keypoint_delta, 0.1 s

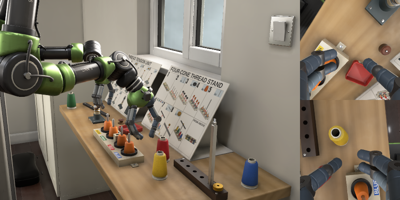R -12 385 983, 13 94 -32, -92 -1 -40, 25, tips 0 -22 145, 12 20 147, -12 21 146. L -190 392 1352, 0 100 0, 50 0 86, 42, tips 0 30 145, 12 -29 146, -12 -29 146. Base. Camera 513, 0 27 96, 100 -1 0

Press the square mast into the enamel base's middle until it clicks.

R551513503534450426525450424t500500500i500501500m500500500 L500500500502500504498500497t500499500i500500500m500500500 B500500500
